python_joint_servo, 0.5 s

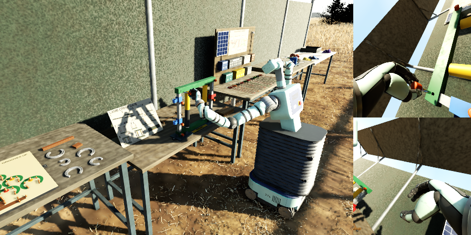R joints 38 61 64 124 137 -87 36, 375 -330 467, 56 69 -47, 39 27 88, 33, tips 13 16 104, 20 62 105, 5 62 105. L joints 51 56 72 66 128 -92 -64, 519 659 396, 100 1 -2, -2 50 -87, 13, tips 13 -26 104, 21 -51 105, 5 -51 105. Torso joints 100. Base. Camera -469 1794 883, 64 -65 -41, -71 -70 -2
right.servo_j([0.667, 1.070, 1.122, 2.169, 2.397, -1.520, 0.634])
right.gripper.move(0.033)
right.move_thumb(0.013, 0.016, 0.104)
right.move_index(0.020, 0.062, 0.105)
right.move_middle(0.005, 0.062, 0.105)
left.servo_j([0.893, 0.982, 1.265, 1.154, 2.226, -1.599, -1.114])
left.gripper.move(0.013)
left.move_thumb(0.013, -0.026, 0.104)
left.move_index(0.021, -0.051, 0.105)
left.move_middle(0.005, -0.051, 0.105)
torso.move(0.100)
base.move(0.000, 0.000, 0.000)

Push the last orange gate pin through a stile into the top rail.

right.move_index(0.020, 0.061, 0.105)
right.move_middle(0.005, 0.061, 0.105)
left.servo_j([0.962, 0.985, 1.233, 1.069, 2.212, -1.590, -1.196])
left.gripper.move(0.000)
left.move_thumb(0.014, -0.036, 0.101)
left.move_index(0.019, -0.046, 0.104)
left.move_middle(0.005, -0.047, 0.103)
